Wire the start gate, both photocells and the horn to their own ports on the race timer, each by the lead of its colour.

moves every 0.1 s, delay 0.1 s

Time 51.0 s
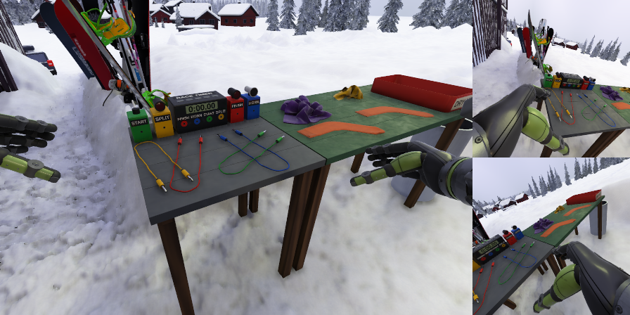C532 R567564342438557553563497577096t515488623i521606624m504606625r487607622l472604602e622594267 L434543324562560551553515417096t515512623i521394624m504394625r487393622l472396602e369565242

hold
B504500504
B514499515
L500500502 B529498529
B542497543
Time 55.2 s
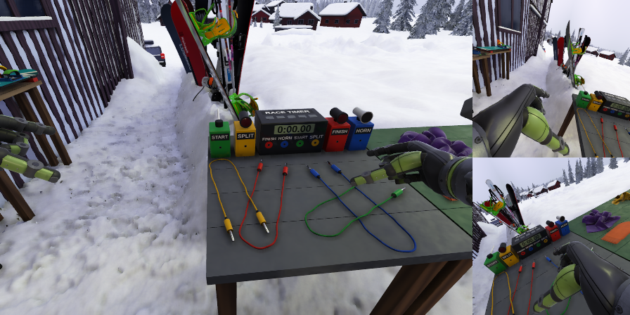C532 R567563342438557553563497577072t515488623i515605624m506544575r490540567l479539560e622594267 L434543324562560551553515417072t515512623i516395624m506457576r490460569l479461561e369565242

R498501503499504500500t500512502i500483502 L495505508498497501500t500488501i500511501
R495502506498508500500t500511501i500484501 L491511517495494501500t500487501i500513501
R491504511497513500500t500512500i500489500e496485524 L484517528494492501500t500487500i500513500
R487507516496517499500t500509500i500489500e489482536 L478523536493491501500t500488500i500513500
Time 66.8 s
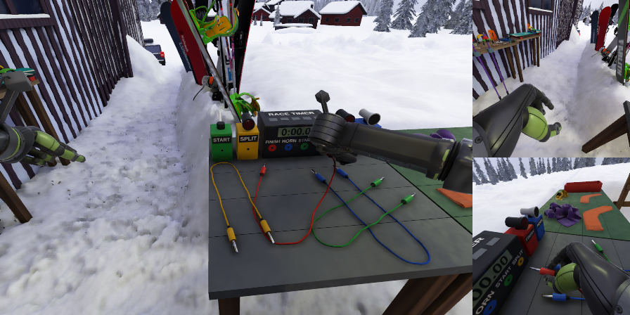C532 R575589396494577564600501509001t515536624i516560625m506545563r490543556l478541551e601548304 L411569362541576550577500437017t515476624i515431626m506457575r490460566l478461560e379574266

hold
hold
hold
hold
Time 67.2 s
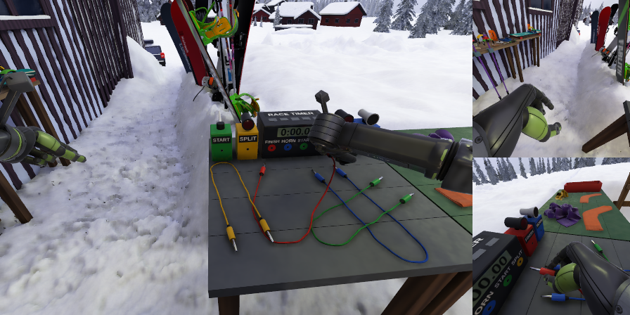C532 R575590397494577564600501509001t515536624i516560625m506545563r490543556l478541551e601548304 L411569362541577549577499437017t515476624i515431626m506457575r490460566l478461560e379574266

hold
hold
R512501502
R526504505
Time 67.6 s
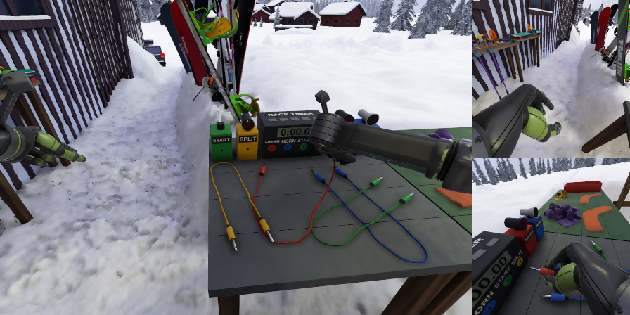C532 R575589397494577564600501509001t515536624i516560625m506545563r490543556l478541551e601548305 L411569362541577550577500437017t515476624i515431626m506457575r490460566l478461560e379574267

R540508508501499500500
R547509511
R544510513t502515495i502486496
R535511513t502518493i503483494
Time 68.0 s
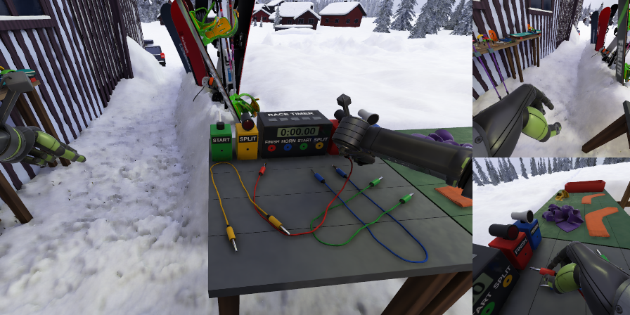C532 R593593401493576564600501510001t515536624i516560625m506545563r490543556l478541551e606551301 L411569362541577550577500437017t515476624i515431626m506457575r490460566l478461560e379574267

R522509512t502520492i503480493
R513507510t503523491i504478491
R505504507t503520492i504479492
R501502503t502513496i502487496
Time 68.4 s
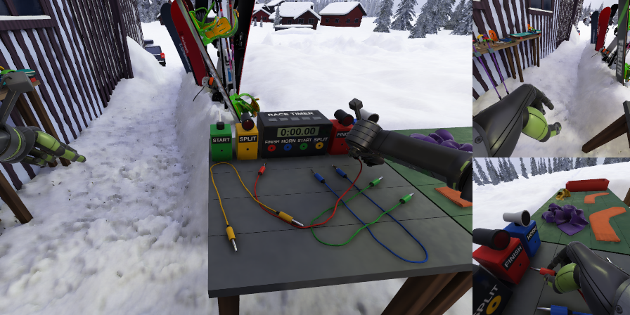C532 R602597406493576564599501510001t515537624i516560626m506545563r490543556l478541551e606554301 L411569362541577549577500437017t515476624i515431626m506457575r490460566l478461560e379574267

R499500501
hold
hold
hold
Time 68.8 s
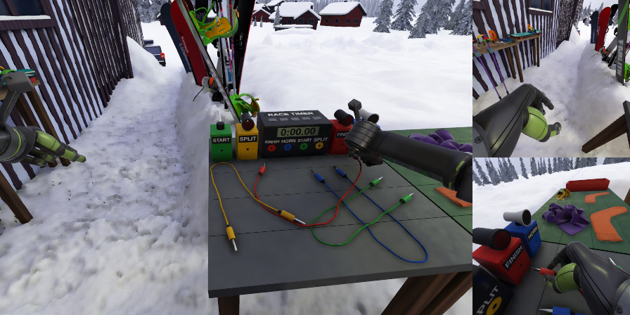C532 R601598407493576564599501510001t515537624i515561626m506545563r490543556l478541551e605554301 L411569362541577549577500437017t515476624i515431626m506457575r490460566l478461560e379574267

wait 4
R499498504499500499500
R498498509498501499500
R498498511497501500500
R499498510
